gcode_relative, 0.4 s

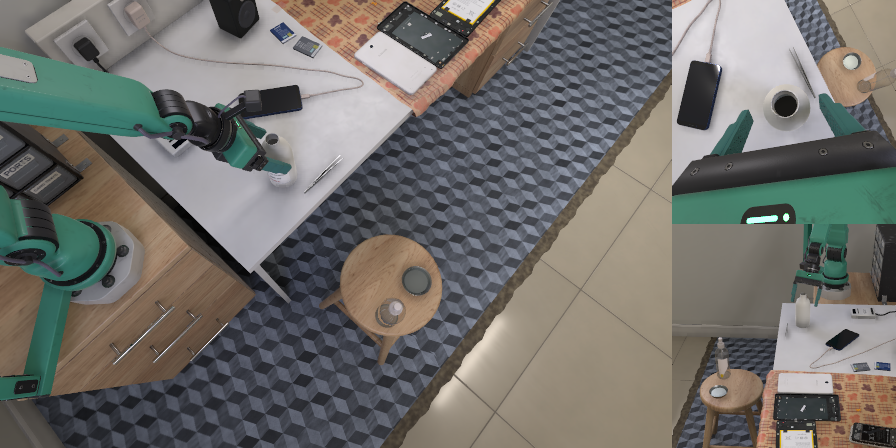R 381 176 868, 50 23 -84, 52 -85 7, 90. Camera 499 -201 1477, 0 34 -94, 100 -4 -1

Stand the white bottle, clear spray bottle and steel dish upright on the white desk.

G91 G1 X12.1 Y-67.4 Z48.7 A-0.4 B0.1 C-9.6 S89.7
